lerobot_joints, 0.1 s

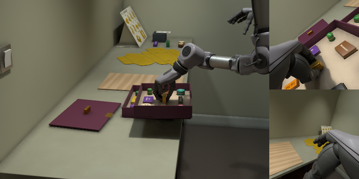R joints -18 10 137 20 -55 21, 431 -228 334, 38 42 -82, 92 -14 36, 96, tips 15 -12 123, 26 105 124, 5 106 125, -16 106 122, -40 102 103. L joints -24 0 106 -30 -59 55, 319 341 110, -1 1 -100, -71 -71 0, 9, tips 15 -36 123, 22 -60 125, 5 -59 125, -12 -42 56, -28 -39 51. Torso joints 648. Base. Camera -813 1324 676, 76 -56 -33, -59 -81 0
{"right_j1.pos": -18.0, "right_j2.pos": 10.2, "right_j3.pos": 136.9, "right_j4.pos": 19.8, "right_j5.pos": -55.0, "right_j6.pos": 20.8, "right_grip.pos": 100, "right_thumb_x.pos": 15.0, "right_thumb_y.pos": -12.1, "right_thumb_z.pos": 123.1, "right_index_x.pos": 25.9, "right_index_y.pos": 105.4, "right_index_z.pos": 124.4, "right_middle_x.pos": 5.0, "right_middle_y.pos": 106.3, "right_middle_z.pos": 125.3, "right_ring_x.pos": -16.1, "right_ring_y.pos": 106.2, "right_ring_z.pos": 121.7, "right_little_x.pos": -39.7, "right_little_y.pos": 102.0, "right_little_z.pos": 103.2, "left_j1.pos": -23.6, "left_j2.pos": -0.1, "left_j3.pos": 106.4, "left_j4.pos": -30.3, "left_j5.pos": -58.9, "left_j6.pos": 55.3, "left_grip.pos": 9, "left_thumb_x.pos": 15.2, "left_thumb_y.pos": -36.0, "left_thumb_z.pos": 123.2, "left_index_x.pos": 21.6, "left_index_y.pos": -60.0, "left_index_z.pos": 125.1, "left_middle_x.pos": 5.0, "left_middle_y.pos": -59.4, "left_middle_z.pos": 124.8, "left_ring_x.pos": -11.7, "left_ring_y.pos": -41.8, "left_ring_z.pos": 55.8, "left_little_x.pos": -27.6, "left_little_y.pos": -39.3, "left_little_z.pos": 51.2, "t1.pos": 648.3, "forward.pos": 0.0, "left.pos": 0.0, "turn_left.pos": 0.0}

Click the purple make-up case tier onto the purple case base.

{"right_j1.pos": -18.0, "right_j2.pos": 10.1, "right_j3.pos": 136.9, "right_j4.pos": 19.9, "right_j5.pos": -55.1, "right_j6.pos": 20.6, "right_grip.pos": 100, "right_thumb_x.pos": 15.0, "right_thumb_y.pos": -12.0, "right_thumb_z.pos": 123.1, "right_index_x.pos": 25.9, "right_index_y.pos": 105.4, "right_index_z.pos": 124.4, "right_middle_x.pos": 5.0, "right_middle_y.pos": 106.3, "right_middle_z.pos": 125.3, "right_ring_x.pos": -16.1, "right_ring_y.pos": 106.2, "right_ring_z.pos": 121.8, "right_little_x.pos": -39.7, "right_little_y.pos": 102.0, "right_little_z.pos": 103.2, "left_j1.pos": -22.8, "left_j2.pos": -2.3, "left_j3.pos": 106.2, "left_j4.pos": -31.8, "left_j5.pos": -59.0, "left_j6.pos": 54.3, "left_grip.pos": 0, "left_thumb_x.pos": 19.0, "left_thumb_y.pos": -67.1, "left_thumb_z.pos": 107.4, "left_index_x.pos": 20.6, "left_index_y.pos": -43.6, "left_index_z.pos": 118.6, "left_middle_x.pos": 5.0, "left_middle_y.pos": -42.7, "left_middle_z.pos": 115.9, "left_ring_x.pos": -11.5, "left_ring_y.pos": -41.8, "left_ring_z.pos": 55.7, "left_little_x.pos": -27.3, "left_little_y.pos": -39.3, "left_little_z.pos": 51.2, "t1.pos": 648.5, "forward.pos": 0.1, "left.pos": -0.1, "turn_left.pos": 0.0}
